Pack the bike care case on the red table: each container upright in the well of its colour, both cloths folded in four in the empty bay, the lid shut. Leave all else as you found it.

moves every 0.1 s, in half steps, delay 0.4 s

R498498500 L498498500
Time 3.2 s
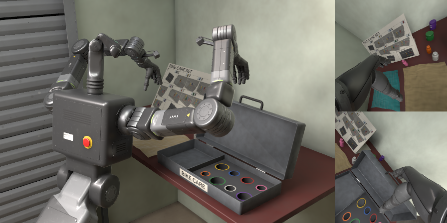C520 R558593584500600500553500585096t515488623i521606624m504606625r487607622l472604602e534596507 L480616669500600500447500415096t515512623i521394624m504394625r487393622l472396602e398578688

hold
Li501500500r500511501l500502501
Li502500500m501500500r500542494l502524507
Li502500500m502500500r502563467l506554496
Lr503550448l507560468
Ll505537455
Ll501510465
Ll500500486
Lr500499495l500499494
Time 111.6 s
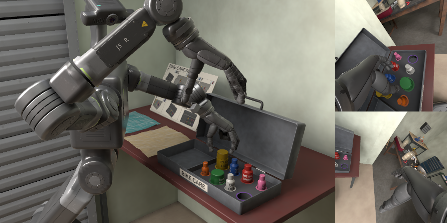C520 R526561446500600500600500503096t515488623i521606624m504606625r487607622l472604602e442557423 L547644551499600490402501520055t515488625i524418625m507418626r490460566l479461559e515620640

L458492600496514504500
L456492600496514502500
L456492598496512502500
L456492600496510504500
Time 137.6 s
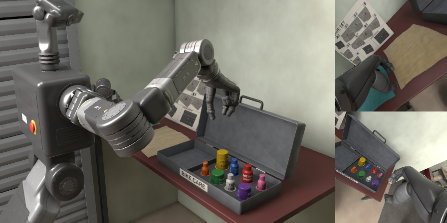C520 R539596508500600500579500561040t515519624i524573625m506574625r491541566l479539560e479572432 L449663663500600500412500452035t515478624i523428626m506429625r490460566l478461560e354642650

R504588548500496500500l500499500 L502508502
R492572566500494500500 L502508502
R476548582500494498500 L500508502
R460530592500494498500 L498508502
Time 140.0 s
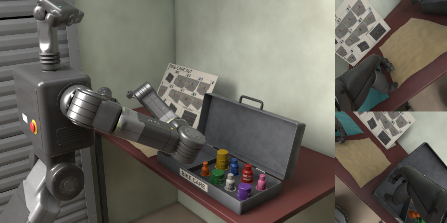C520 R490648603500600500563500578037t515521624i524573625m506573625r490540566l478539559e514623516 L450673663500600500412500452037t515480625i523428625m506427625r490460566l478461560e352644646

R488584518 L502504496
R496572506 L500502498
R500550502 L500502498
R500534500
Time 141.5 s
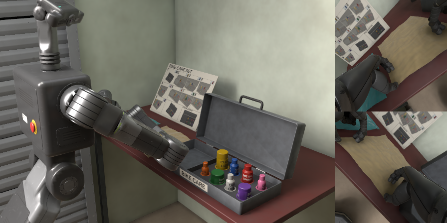C520 R479676620500600499561501579037t515521624i524573625m506573625r490540566l478539559e501636530 L450676663500600500412500452037t515480625i523428625m506427625r490460566l478461560e352645645

hold
L500500498
R500504498 L502504500
R500508498 L502508502
R500510498 L502508502
R500508498 L502506500
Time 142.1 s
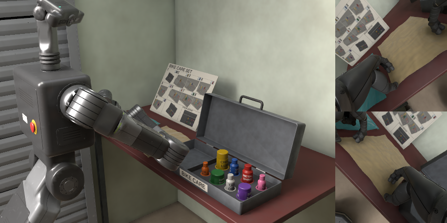C520 R479676619500600500561501579037t515521624i524573625m506573625r490540566l478539559e502636530 L450676663500600500412500452037t515480625i523428625m506427625r490460566l478461560e352645645

R500504498
hold
R500500498 L500498498
hold
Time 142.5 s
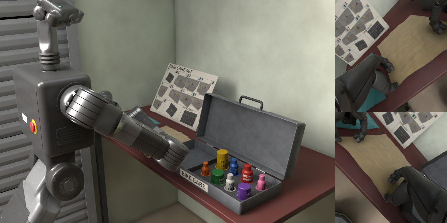C520 R479677619500600500561501579037t515521624i524573625m506573625r490540566l478539559e501637529 L450677663500600500412500452037t515480625i523428625m506427625r490460566l478461560e352646645

hold
hold
R500500498 L500502498
R500502498 L500504498
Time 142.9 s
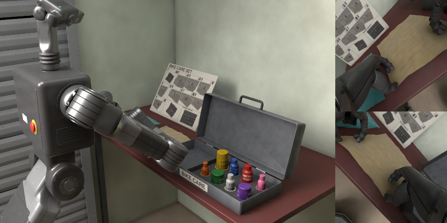C520 R479678619500600500561501579037t515521624i524573625m506573625r490540566l478539559e501637529 L450678663500600500412500452037t515480625i523428625m506427625r490460566l478461560e352646645

R502504498 L500504498
Lt500499500
R500504498 Li500499500
hold
R500504498500500500500 Lm500500501
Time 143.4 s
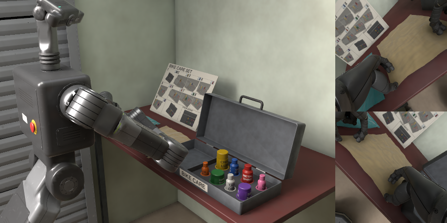C520 R479678619500600500561500579037t515521624i524573625m506573625r490540566l478539559e501637529 L451678663500600500412500452037t515480625i523428625m506427625r490460566l478461560e352646645

hold
Rt500503500i500498500m500498500 Lt500496499i500502500m500502500
Rt500505500i500496500m500495500 L500506498t500494500i500504500m500505500
Lt500495500i500504500
R502504498t500505500i500496500m500495500 Lt500496500i500505500m500505500
Rt500505500i500496500m500495500 Lt500495500i500505500m500505500
Rt500505500i500496500m500495500 Li500505500m500505500
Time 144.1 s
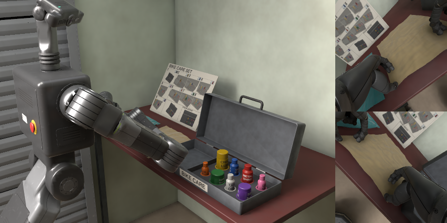C520 R479678619500600500561500579036t515521624i524572625m506572625r490540566l478539559e501637529 L451678663500600500412500452035t515478624i523428625m506428625r490460566l478461560e352646645

Rt501506500i500496500m500495500 Lt501495500i500505500m500505500
Rt501506500i500496500m500495500 Lt501494500i500505500m500505500
Rt501506500i500496500m500495500 Lt501494500i500505500m500505500
Rt500507499i500496500m500494500 Lt501494500i500506500m500505500
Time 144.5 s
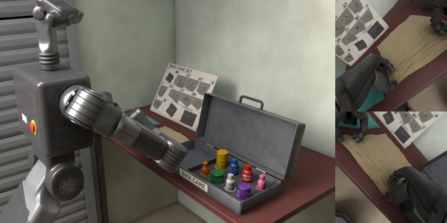C520 R479678619500600500561500579027t514525625i524567625m507566625r490540566l478539559e501637529 L450678663501600500412500452026t514474625i524434625m506434625r490460566l478461560e352646645

Rt500507499i500496500m500494499 Lt501493499i500506500m500505500
Rt500507499i500495500m500494499 Lt501492499i500506500m500505500
Ri500495500m499494500 Lt500492499i500507499m500505500
Rt500504500i500495500m499495500 L500506500i500507500m500505500
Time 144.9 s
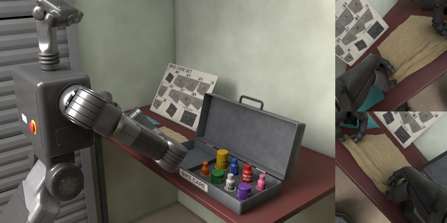C520 R479678619500600500561500580018t515529625i524563625m507561626r490540566l478539559e501637529 L450678663500600500412500452018t514472625i524438626m506439625r490460566l478461560e352646645

Rt500504500i500495500m500494500 Lt500494500i500506500m500505500
Rt500504500i500495500m500494500 Lt500494500i499506499m500506500
Rt500505500i500495500m500499500 Lt501491497i498505498m500505498r500500499l500500499
Rt500506500i500494499 Lt502476491i496512495m499512494r500500497l501500497
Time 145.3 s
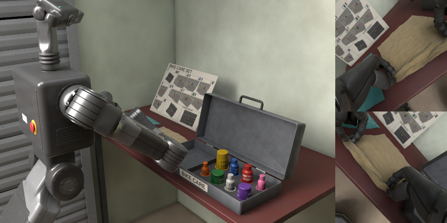C520 R479678620500600500561500580005t515536624i524556625m506555626r490540566l478539559e501637529 L451678663501600500412501452004t515465625i524446626m506446626r490460566l478461560e352646645

Rt500508499 Lt504464483i494518492m498517490
Rt501516494i498492497m499491496r500500499 Lt505461481i493520491m497519489r500500497l501500497
Rt503528487i495486494m498484492r500500497l501501498 Lr500500497l501500497
Rt505538480i493481491m497479488l501501497 Lm498515490r500500497
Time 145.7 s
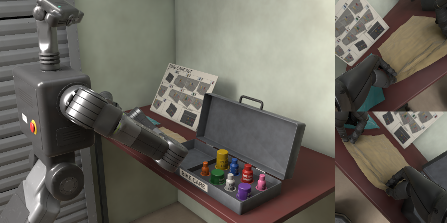C520 R479678620500600500561500580000t515537625i524552626m507552626r490540566l478539559e501637529 L451678663501600500412501452001t515465626i524450626m507448626r490460566l478461560e353646645

Rr500500497 Li493517492r500500497l500500498
Rr500500497l501501498 Lm498516490r500500497l500500498
Rl501500498 Ll500500498
Rr500500497l500500498 Lt505463481r500499498l500499498
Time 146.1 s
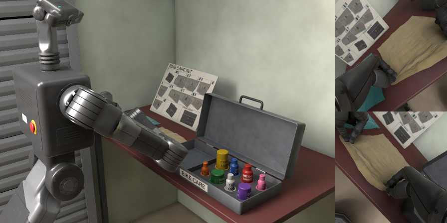C520 R479678620500600500561500579000t516538625i525550626m508552626r490540564l479539558e501637529 L451678663501600500412501452000t515462625i525452625m506452625r490460562l479461556e353646645

Rl500500498 Li493518491
Rr500501497l500500498 Lr499499499l500499499
R502498496r500501497l500501498 L498500500r499499499l500499499
R504490498l500501498 L500490500
R506478500r500501498 L502478502r500499499l500499499
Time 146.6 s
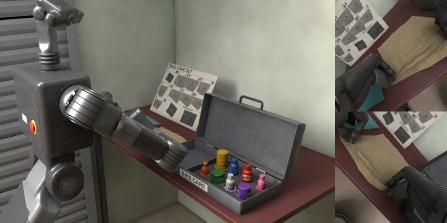C520 R479678620500600500561500579000t515538625i524550626m507552626r490540560l479540554e501637529 L451678663501600500412501452000t514461625i524452625m506452625r491460558l479460552e353646645

R506468500l500501499 L504468504502500502500r500499499
R506466500r500501499 L506464504r500498499
R510468502498502498500r500501499 L508466504i493516492
R512470504r500501499e508480514 L510470506500502500500
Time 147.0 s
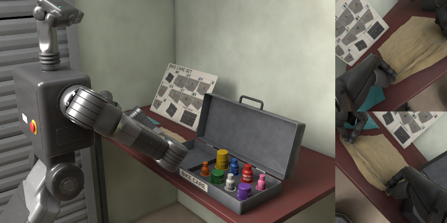C520 R479677620500600500561500579000t515538625i524550626m507552626r490541557l478541552e501637529 L451677663500600500412500452000t514460625i525452625m506452625r490459557l478459552e353646645

R512476504e508482512 L510476506
R510482504500502498500 L508482506
R508488502 L506488502500502500500
L504490502
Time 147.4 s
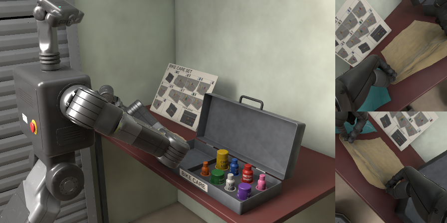C520 R480671620500600499561500579000t515538625i524550626m507552626r490542556l478542551e502635531 L452671664499600500412500452000t514460625i525453625m506451625r490457556l478458551e356644647

hold
hold
hold
R506490500498500500500 L504492502
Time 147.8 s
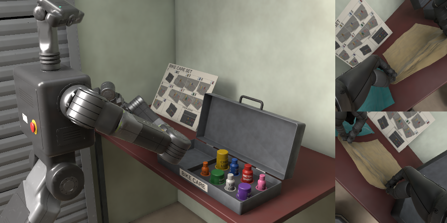C520 R483667622502600499562500578000t515538625i524550626m507552626r490543556l478542551e503632533 L454667665500600500411500454000t514460625i525453625m506451625r490457556l478458551e358644649

R512482504496500500500 L510482506498502502500
R520474510496502500500 L518474510496504502500
R526472514494502500500 L524470516496504502500
R532472518492502500500 L530472520494506502500
R536476520492502500500 L534476524494506502500
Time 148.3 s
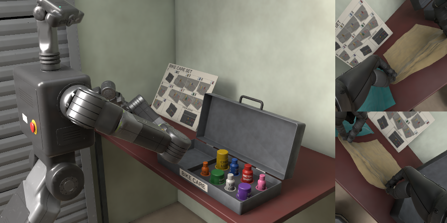C520 R483666622501600498562500578000t515538625i524550626m507552626r490543556l478542551e504631534 L455666666499600500411499454000t514460625i525453625m506451625r490457556l478458551e359643650

R538482522494502500500 L536484524494506502500
R540488522494502500500 L538488524492506502500
R540492522492502500500 L538490524492506504500m498517490
R540494522492502500500 L538492526494506504500
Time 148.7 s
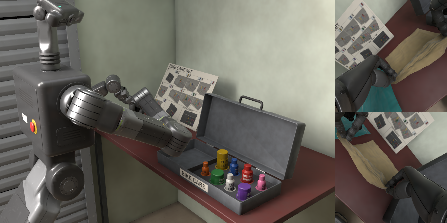C520 R488661625501600494563504578000t515538625i524550626m507552626r490543556l478542551e504627538 L459661669498600496410497456000t514460625i525453625m506451625r490457556l478458551e366641653

R540500522494502500500 L538500526494506502500
R540508520494502500500e498482520 L536508524494504502500
R538516518494502500500e496484520 L534516522494504504500
R538520518494500500500 L534520522494504504500
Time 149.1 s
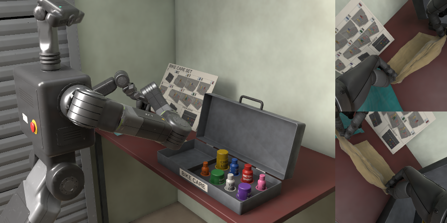C520 R497659631501599488564509576000t515538625i524550626m507552626r490543556l478542551e504623542 L468659675495599490408491461000t514460625i524453624m506451625r490457556l478458551e376639656

R536526518494500500500 L532524522494506502500
R534528516494502500500 L530528520494506502500
R528532512494504500500 L526532516494504504500
R526536510494502500500 L522534514494504504500
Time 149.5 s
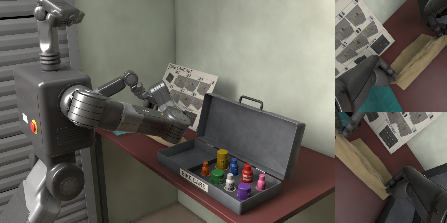C520 R504660635500599484565512575000t515538625i524550626m507552626r490543556l478542551e503619547 L475661679493599485407488464000t514460625i524453625m506451625r490457556l478458551e386636657

R518536506 L514532510
R512530502 L508528506500504500500
R508522498500502500500 L502522504
R506516496 L500514502
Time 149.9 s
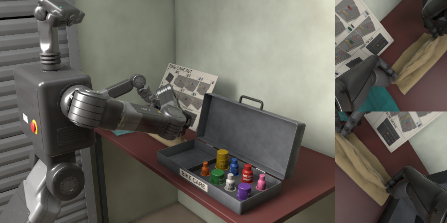C520 R511668640499598479566517573000t515538625i524550626m507552626r490543556l478542551e500618552 L482668684489597479406483469000t514460625i524453625m506451625r490457556l478458551e395634656

R504510496 L500508500502502500500
R502506496
L498500500
hold
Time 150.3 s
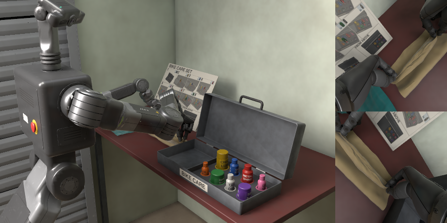C520 R513673641498597478566518573000t515538625i524550626m507552626r490543556l478542551e497619554 L484674685488597478406482471000t514460625i524453625m506451625r490457556l478458551e398634655

hold
hold
R498498492496500502500e502490504 L494496498498500504500
R494498490494500506500e502484508 L492496496496500508500
R492496490490500510500e500478512 L488494494492500512500
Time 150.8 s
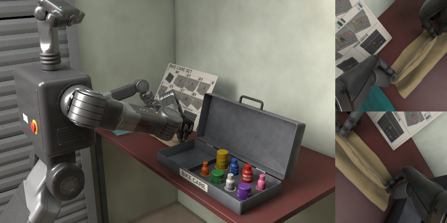C520 R513674642498597478567518572000t515538625i524550626m507552626r490543556l478542551e497620555 L484675685488597479406482472000t514460625i524453625m506451625r490457556l478458551e398635655

R488496488488500512500e500474516 L484494492490500516500
R486496488486500512500e498472518 L482492492490498518500
R488494488486500514500e494472518 L484492492492498516500
R490496490490500510500e494478516 L486494492494500512500
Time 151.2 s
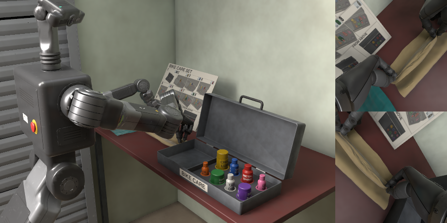C520 R512674641495597475566522572000t515538625i524550626m507552626r490543556l478542551e497618555 L483674684485596477406478472000t514460625i524453625m506451625r490457556l478458551e399634655

R494496490494500506500e498484510 L490494496496500508500
L494498498498500506500
R502498494498500502500 L498498498
hold
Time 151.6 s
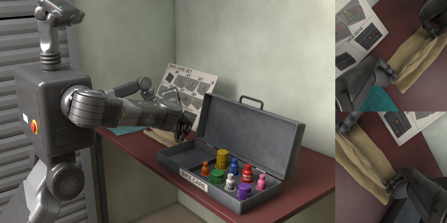C520 R509673639486593466563535569000t515538625i524550626m507552626r490543556l478542551e497613559 L480674682474592470410466473000t514459625i524453625m506451626r490457556l478458551e402631656

L498498500500500500500
R502498494 L496496500
R500490494 L496488498
R500482494 L496480498
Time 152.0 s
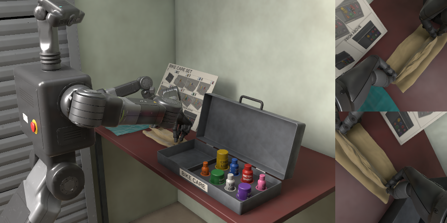C520 R508673639484592464562538569000t515538625i524550626m507552626r490543556l478542551e497611560 L479673682472590468411463474000t514459624i524453625m506451626r490457556l478458551e403630656

R502476494e508480500 L496476498
R502478494e510476500 L496476498
R502484494 L498484498
L498492500
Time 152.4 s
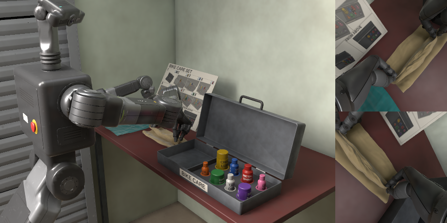C520 R508672639484592464562538569000t515538625i524550626m507552626r490543556l478542551e497610560 L479672682472590468411463474000t514459624i524453624m506451626r490457556l478458551e403630656

L498496500
hold
Rt504537481i494482492m497480489
R500500496500500498500t503525488i497492496m498490493r500499502l500499501 Lt504477489i497506497m499508494r500501502l500501501
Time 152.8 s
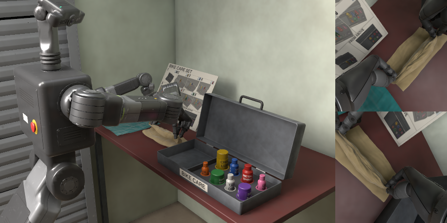C520 R508668638484592464562538569000t515538625i524550626m507552626r490543556l478542551e499607559 L479669682472590468411463474000t514459624i524453624m506451626r490457556l478458551e403629657

Rt501501497i500512501m499508498r500498506l500499502 Lt502502498i500489501m500489499r500501504l501501503
Rt500483499i500520500m500520499l501498507 Lt501519500i500477502m500477500r500503507l501503506
Rt500478500i500521500m500523500l501499505 Lt501523500i500477500m500477500r500502507l501502507
Ri499517499m500516501r500500502 Li499481499m500484500r500501505
Rt499492500i500508499m500506500r500500502l500500502 Lt500508500i499492499m500494500
Rt500499500i500502500r500500502 Lm500499500r500500502l500500501
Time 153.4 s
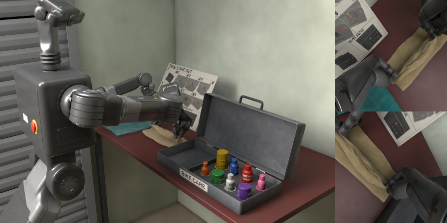C520 R508668638484592464563537568000t515539625i524551626m507552626r490542557l478541552e499607559 L479668682472590468411463474000t514459624i524452625m506450625r490458557l478459552e403629657

Rm500499500r500500502 Lr500500501
Rr500500502l501500501 Lt500499500
Rr500500502
hold
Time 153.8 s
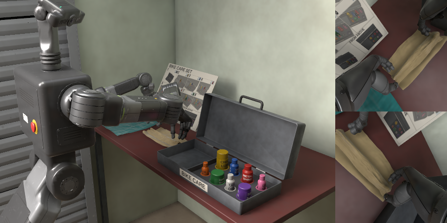C520 R508669638485592464563537568041t515519624i524575625m506575625r490541563l478540557e499607559 L479669682472590468411463474041t515481624i524426625m506425625r490460565l479461559e403629657

Rl500499501
hold
hold
hold
R498496496
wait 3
R500498496504500496500 L498496496502498494500
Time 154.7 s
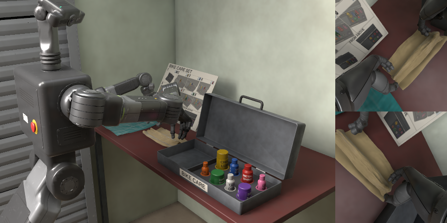C520 R508669638485592464563537568040t515519624i524574626m506574625r490541566l479539560e499607559 L479669682472590468411463474040t515481624i523426625m506425625r490460566l479461559e403629657

R500498496510500490500 L498496494504498486500
R498496496518500484500 L496496492506496478500
R494496496522500480500 L498496490508496472500
R494498494524500478500 L496498490508496470500
